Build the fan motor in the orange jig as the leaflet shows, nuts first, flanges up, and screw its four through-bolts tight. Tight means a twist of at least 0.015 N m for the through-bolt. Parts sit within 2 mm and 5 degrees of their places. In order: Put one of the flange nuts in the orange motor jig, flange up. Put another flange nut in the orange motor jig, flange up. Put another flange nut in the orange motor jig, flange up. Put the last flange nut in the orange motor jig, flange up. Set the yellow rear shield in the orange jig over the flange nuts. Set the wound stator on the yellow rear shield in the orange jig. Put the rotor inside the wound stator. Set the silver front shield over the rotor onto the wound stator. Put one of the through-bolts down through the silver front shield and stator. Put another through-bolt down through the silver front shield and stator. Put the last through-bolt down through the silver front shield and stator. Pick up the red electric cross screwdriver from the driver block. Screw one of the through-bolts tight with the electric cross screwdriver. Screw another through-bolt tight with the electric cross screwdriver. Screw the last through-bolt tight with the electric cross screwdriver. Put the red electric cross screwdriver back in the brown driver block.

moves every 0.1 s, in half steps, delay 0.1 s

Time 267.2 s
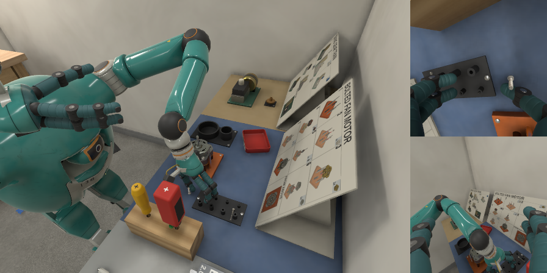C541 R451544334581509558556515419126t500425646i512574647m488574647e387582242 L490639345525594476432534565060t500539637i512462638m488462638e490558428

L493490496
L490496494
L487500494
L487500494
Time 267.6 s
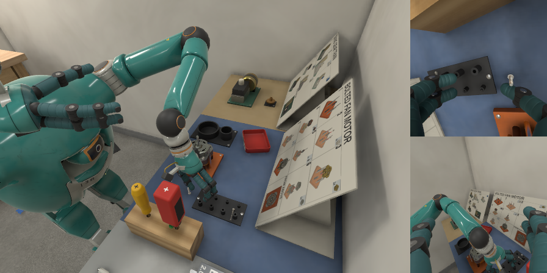C541 R451544334581509558556515419126t500425646i512574647m488574647e387582242 L488637344525594476432534565060t500539637i512462638m488462638e489558427

L487500494
L490500494
hold
L498500499
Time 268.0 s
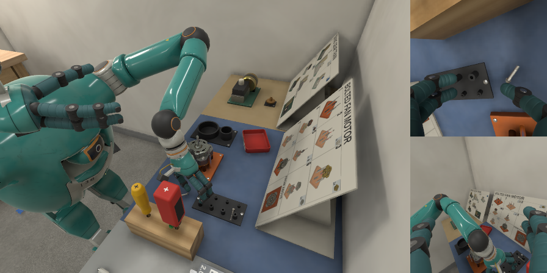C541 R451544334581509558556515419126t500425646i512574647m488574647e387582242 L486637343525594476432534565060t500539637i512462638m488462638e489557425

hold
hold
hold
hold
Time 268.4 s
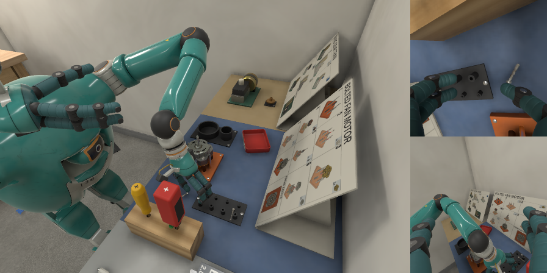C541 R451544334581509558556515419126t500425646i512574647m488574647e387582242 L486637343525594476432534565060t500539637i512462638m488462638e489557425

hold
L498492503501484503500t500494495i500509492m500508492
L495486504502466504500t500488492i500512492m500512492
L493492503506450506500t500489493i500511494m500511494e492484467
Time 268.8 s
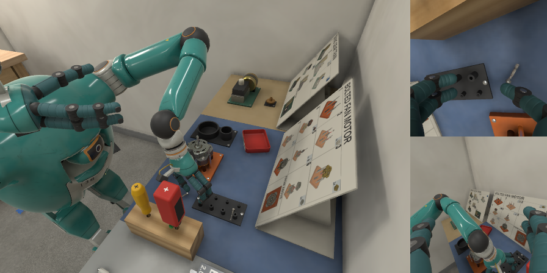C541 R451544334581509558556515419126t500425646i512574647m488574647e387582242 L486636343525594478429534562057t500538637i512464637m488464637e489557425

L492502505506438509500t500493496i500509498m500509498e492488460
L492504505505432510500i500511500m500511500e493492462
L494506506504432509500t500498500i500505500m500506500
L495506504502434508500t500497500i500505499m500506499
